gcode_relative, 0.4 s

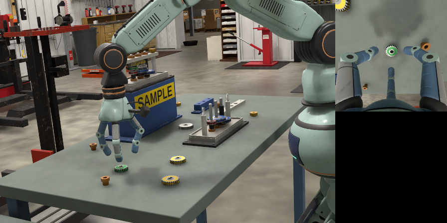R 543 245 54, 0 1 -100, 81 59 0, 64, tips 0 -40 146, 35 20 146, -35 20 147. Base. Camera 262 1411 438, 12 -96 -23, -99 -11 -8

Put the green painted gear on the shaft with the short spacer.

G91 G1 X1.1 Y0.7 Z-13.7 A0.0 B0.0 C0.0 S55.7
M100 (thumb) 0.0 4.2 0.0
M100 (index) -4.6 -1.8 0.0
M100 (middle) 4.1 -3.1 0.0
